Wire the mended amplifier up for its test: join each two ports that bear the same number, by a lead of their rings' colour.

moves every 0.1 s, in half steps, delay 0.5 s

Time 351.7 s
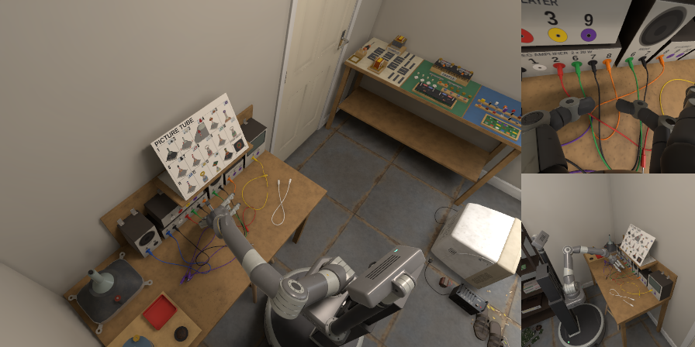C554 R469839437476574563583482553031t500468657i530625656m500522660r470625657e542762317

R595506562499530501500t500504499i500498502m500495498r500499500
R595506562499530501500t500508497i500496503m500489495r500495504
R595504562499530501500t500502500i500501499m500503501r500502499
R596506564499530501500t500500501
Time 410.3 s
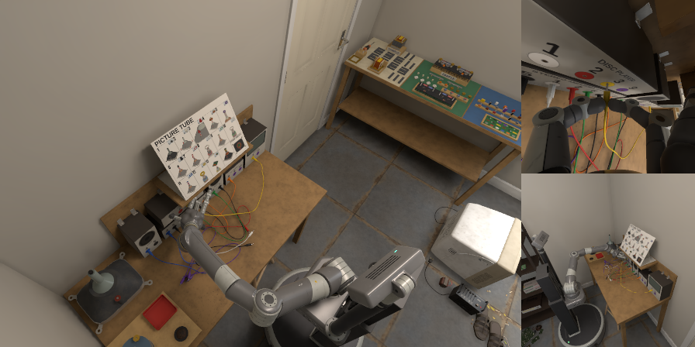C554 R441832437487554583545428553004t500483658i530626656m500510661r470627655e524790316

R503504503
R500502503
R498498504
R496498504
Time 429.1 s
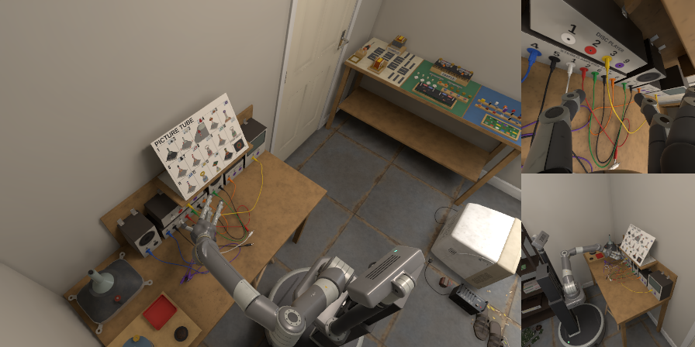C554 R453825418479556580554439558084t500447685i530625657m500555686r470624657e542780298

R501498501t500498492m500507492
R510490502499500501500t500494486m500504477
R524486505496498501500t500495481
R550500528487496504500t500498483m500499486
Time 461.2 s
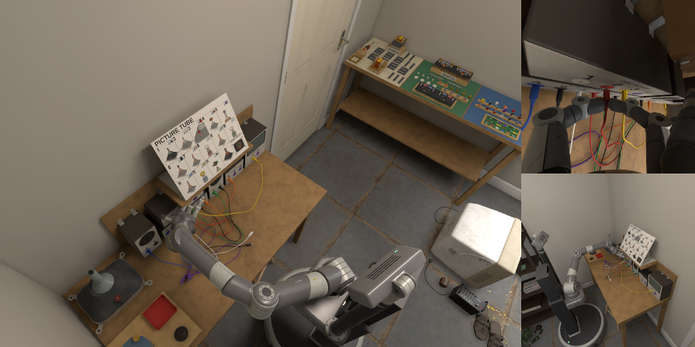C554 R432832429488564576551438560004t500483658i530626656m500510661r470622659e522789321

hold
hold
R496500504t500518488m500472479r500499501
R497500503t500506496m500489494r500499500
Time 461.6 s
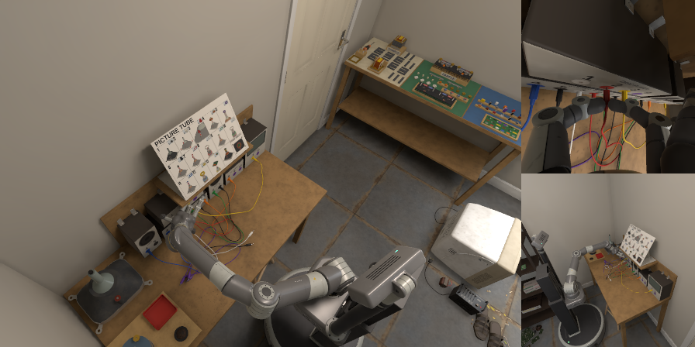C554 R432832429488564576551438560004t500483658i530626656m500510661r470622659e522789322

R499502501t500499500m500501500r500501500
R499502499t500498500m500502500r500501499
Rt500496500m500504500
R503498497t500494500m500507500
R507496493500500503500t500494500i500499501m500510500r500502498
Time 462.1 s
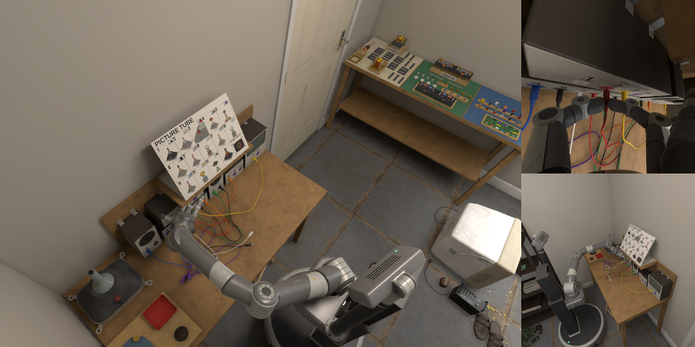C554 R432832429487564576551438560004t500483658i530626656m500510661r470622660e522789322

R512490486497498506500t500497500m500508499r500502498
R518484472495496510500m500504499r500502498
R527480464495494513500
R530478459497492514500r500501499
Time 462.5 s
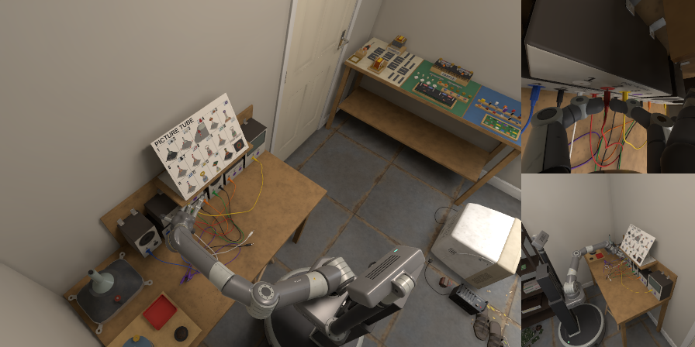C554 R431832429487564576551438560008t500481658i530626656m500513661r470622660e522790321

R528478463497494514500
R521484470497496511500
R514490479497498506500
R507494490
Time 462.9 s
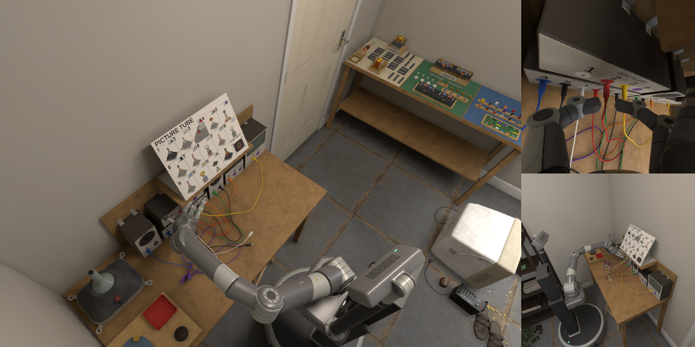C554 R434830425482565574553443563021t500477658i530625657m500521660r470624658e526786317

R504498499500500500500
hold
hold
hold
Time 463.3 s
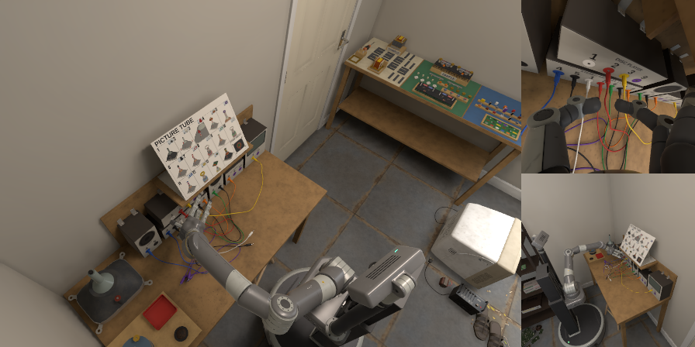C554 R440826417473565571555450567021t500477658i530625657m500521660r470624657e536777308

Rt500492508m500508508
Rt500474518m500530518
Rt500449520m500547519
Rt500443511m500554510
hold
Rt500474496m500524497
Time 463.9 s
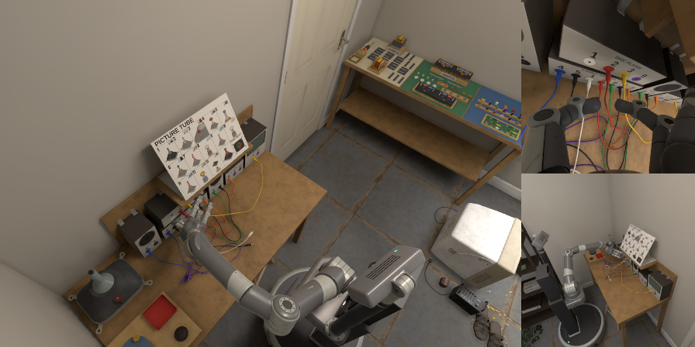C554 R440825417472565571555450567021t500477658i530625657m500521660r470624657e537776307

hold
hold
Rt500503499m500500498
Rt500504500m500490503
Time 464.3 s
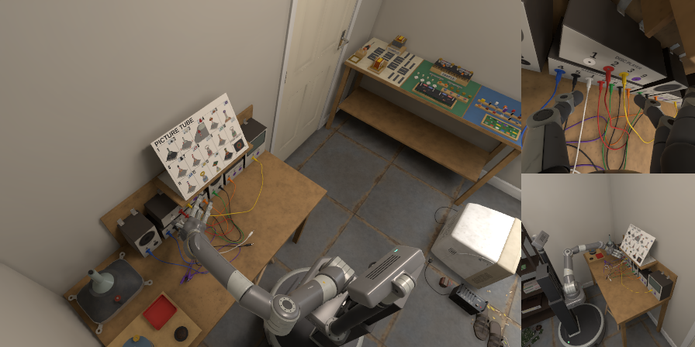C554 R440825417472565571555450567110t500433680i530625657m500567681r470624657e537776307

Rt500525507m500477506
Rt500536509m500477506
Rt500534507m500476504
Rt500524503m500476502
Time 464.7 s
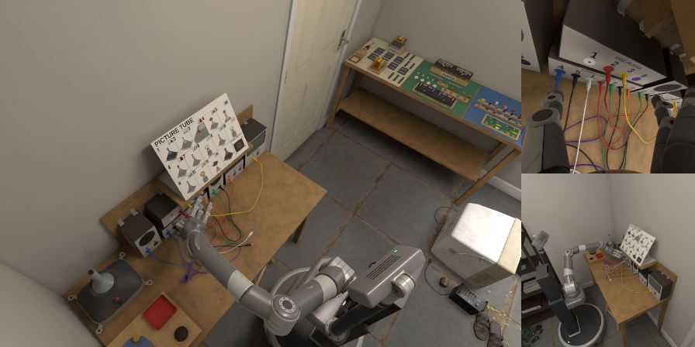C554 R440825417472565571555450567152t500408676i530625657m500590678r470624657e537776307

Rt500515500m500476501
Rt500512499m500477499
Rt500511498m500482498
Rt500513496m500487497
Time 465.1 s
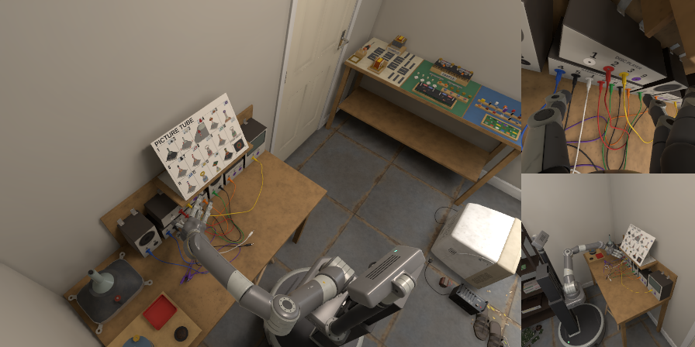C554 R440825417472565571555450567120t500427682i530625657m500571683r470624657e537776307

Rt500514495m500490497
Rt500514494m500492496
R499500501t500515494m500490496
R496500504t500509496m500493497
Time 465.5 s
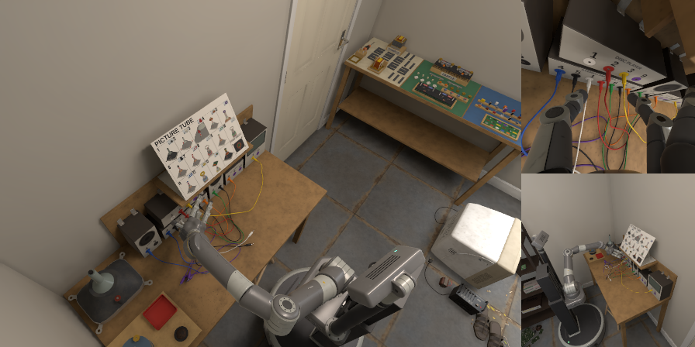C554 R440825417472565571555450567067t500452685i530625657m500543685r470624657e537776307

R493502510
R486506518t500502499
R479510525
R473512530
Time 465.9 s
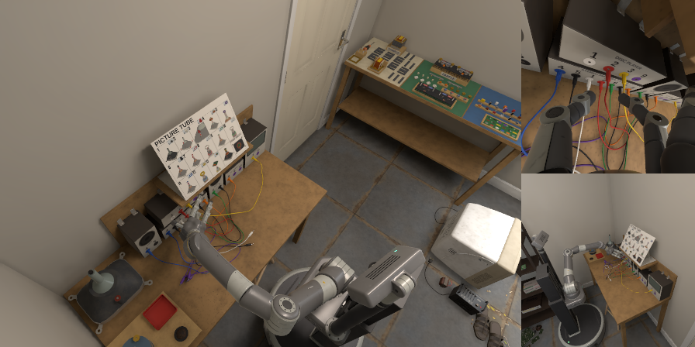C554 R440825417472565571555450567036t500468680i530625657m500527681r470624657e537776307

R473512533
R479514530
R485516525
R494514517
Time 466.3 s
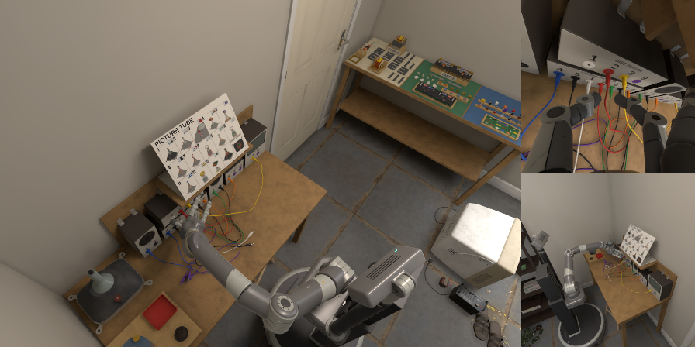C554 R438826419472565571555450567021t500476676i530625657m500521678r470624657e535777309

R502512509
R504506502
hold
hold
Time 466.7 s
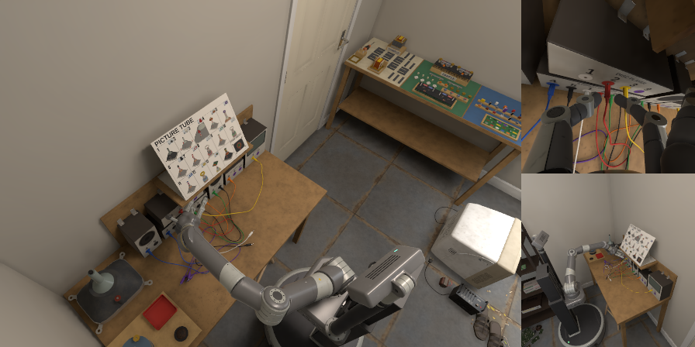C554 R433829425473565571555450567021t500476676i530625657m500521678r470624657e530780315

Rt500505500m500495500
R500498503
Rt500505500m500495500
Rt500505500m500495500
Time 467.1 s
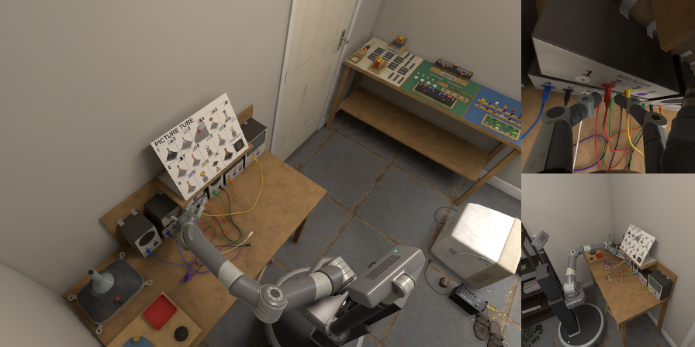C554 R432831428472565571555450567021t500476676i530625657m500521678r470624657e528781317

Rt500501500m500495500
Rt500499500m500495500
Rt500507497i500499501m500490495r500499501
Rt500522490i500496504m500470484r500494505
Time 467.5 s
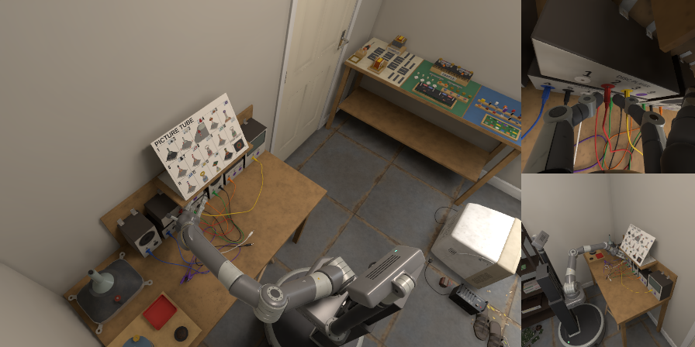C554 R432831428472565571555450567013t500480676i530625657m500517678r470624657e528781317

Rt500534481i500492507m500455469r500493506
Rt500536479i500491507m500452464r500492506
Ri500492507m500451464r500492506
Ri500492506r500492506
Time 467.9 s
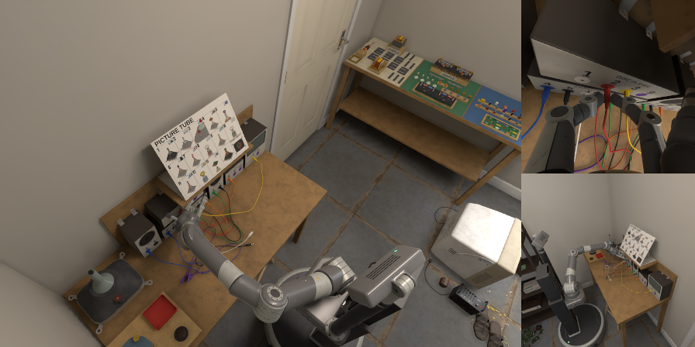C554 R432831428472565571555450567009t500481676i530625657m500513679r470624657e528781317

Ri500492505r500492505
Ri500492505r500492505
Ri500493504r500492505
Ri500492505r500492505
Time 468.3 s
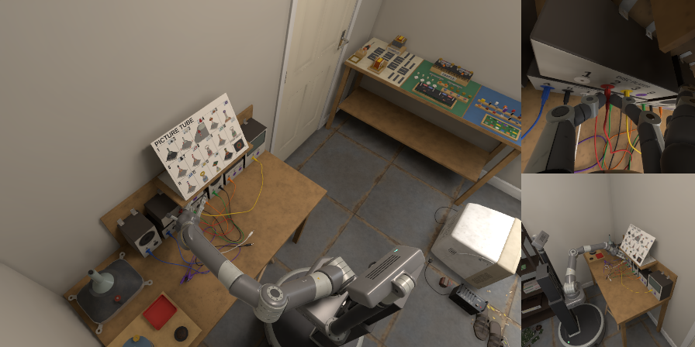C554 R432831428472565571555450567003t500485675i530617664m500512677r470617663e528781317

Ri500509494r500508495
Ri500520486r500520486
Rr500520485
Ri500513489r500514489
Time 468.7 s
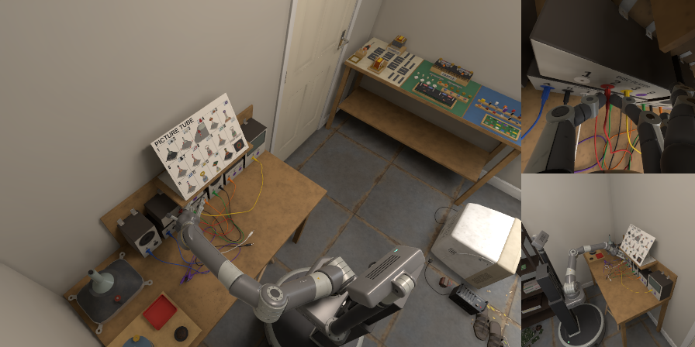C554 R432831428472565571555450567003t500485675i530607670m500512677r470607670e528781317

hold
hold
hold
hold
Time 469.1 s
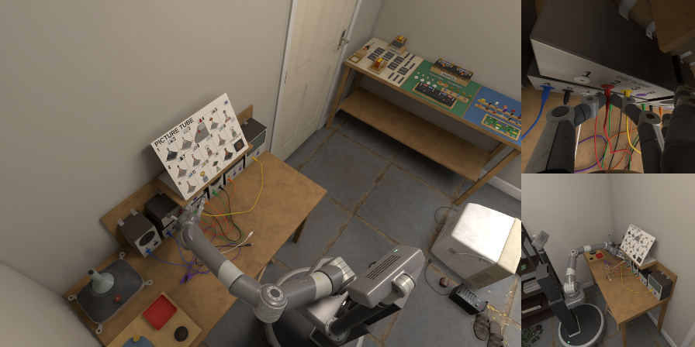C554 R432831428472565571555450567003t500485675i530617663m500512677r470617664e528781317

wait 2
Rt500518491m500472485
Rt500499500m500499500
R499500499t500499500m500501500
Rt500498500m500502500
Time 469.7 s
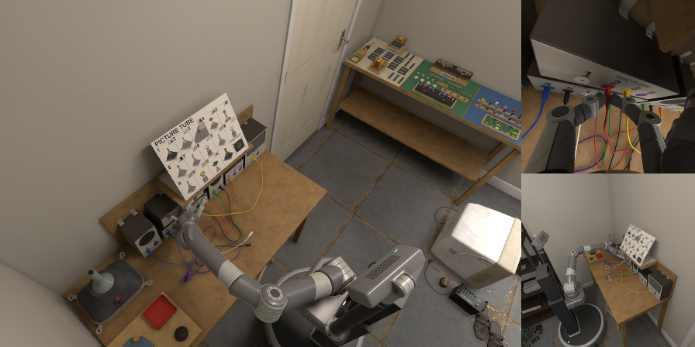C554 R432831428472565571555450567003t500485675i530626655m500512677r470626656e528781317

Rt500497500m500503500
Rt500495500m500506499
Rt500494501i500499501m500506500r500499501
Rt500497500
Rt500499501
hold
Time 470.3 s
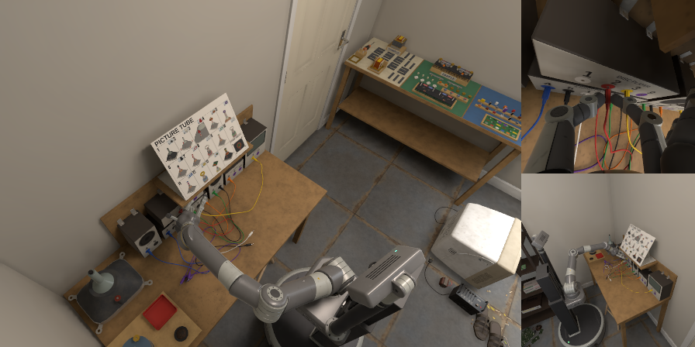C554 R432831428472565571555450567009t500482675i530626655m500515678r470626656e528781317

hold
hold
hold
Rt500499500
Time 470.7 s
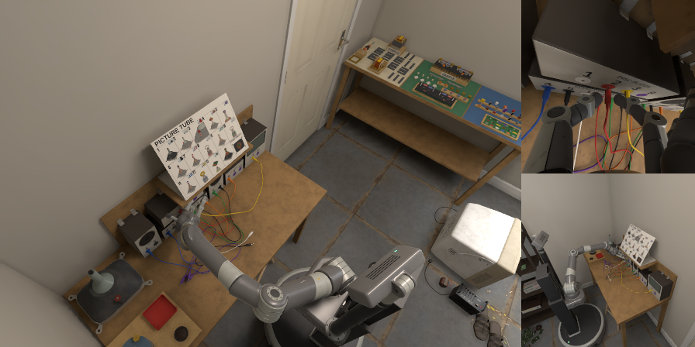C554 R432831428472565571555450567020t500477675i530625656m500521678r470625656e528781317

R503502500
R503504500
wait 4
R501500501t500506500m500496500
R503500503
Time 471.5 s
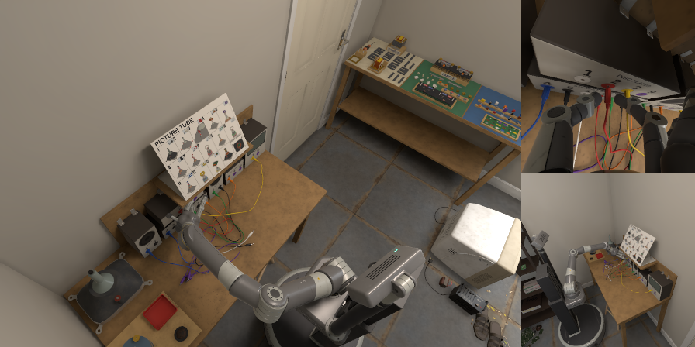C554 R432832428472565571555450567021t500477676i530625656m500521678r470625657e528781317

Rm500495500
Rt500506500m500495500
Rt500501500m500495500
Rm500495500
Rt500508497i500498502m500490496r500499501
Rt500523489i500493506m500471484r500496504
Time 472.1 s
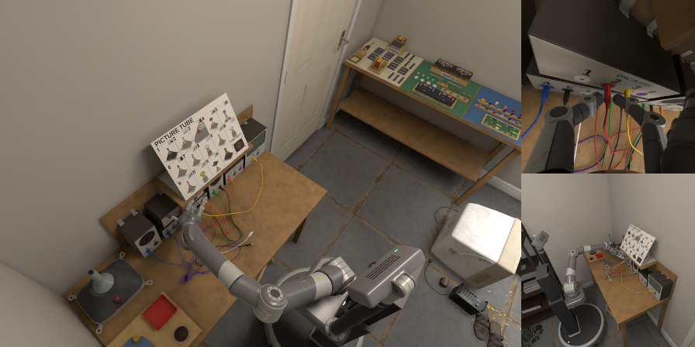C554 R433832428472565571555450567015t500480676i530625656m500518678r470625657e528781317

Rt500535480i500493506m500455469r500492507
Rt500537478i500492506m500451464r500491507
Ri500492506r500492507
Ri500492506r500492506
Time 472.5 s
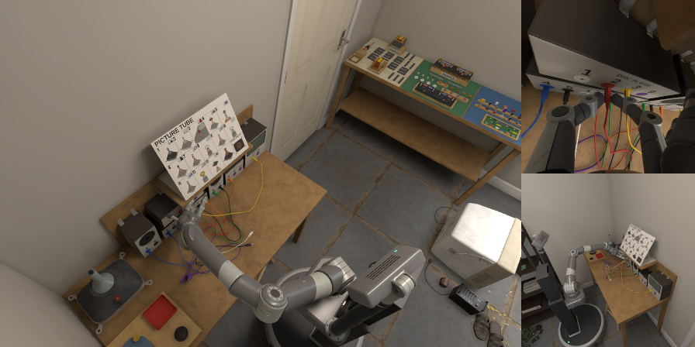C554 R433832428472565571555450567009t500482677i530625656m500514678r470625657e528781317

Ri500492505r500492505
Ri500492505r500492505
Ri500492505r500493504
Ri500492505r500492505
